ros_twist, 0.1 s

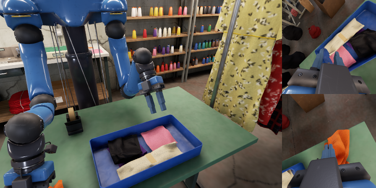R 740 -221 89, 42 -12 -90, -27 -96 0, 2. L 601 215 196, 64 0 -77, -63 -58 -52, 36. Base. Camera 1035 -53 548, -80 36 -49, 42 91 -1

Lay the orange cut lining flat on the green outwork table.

right_twist: {linear: {x: 0.001, y: 0.000, z: 0.023}, angular: {x: 0.00, y: 0.00, z: 0.00}}
right_gripper: {position: 0.004}
left_twist: {linear: {x: 0.001, y: 0.000, z: 0.023}, angular: {x: 0.00, y: 0.00, z: 0.00}}
left_gripper: {position: 0.036}
cmd_vel: {linear: {x: 0.000, y: 0.000}, angular: {z: 0.00}}
